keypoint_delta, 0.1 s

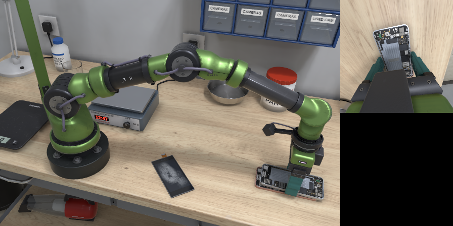R 325 636 558, 0 100 0, -34 0 -94, 76. Camera 656, 0 60 80, 100 -1 0

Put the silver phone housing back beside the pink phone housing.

R500500500505501512496501488
